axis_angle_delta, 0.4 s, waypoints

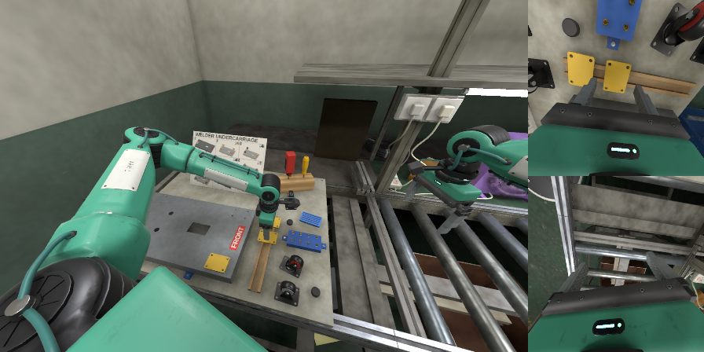R 638 -182 264, 0 -1 -100, 82 58 0, 110. L 495 238 71, 1 0 -100, -95 -31 -1, 70. Base. Camera 117 31 641, 69 41 -59, 51 -86 -1

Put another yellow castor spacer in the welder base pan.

right position: 0.0 0.0 0.0
left position: -0.2 0.2 -4.3; rotation: -0.21 0.59 0.78 0.6
base: 0.0 0.0 0.0
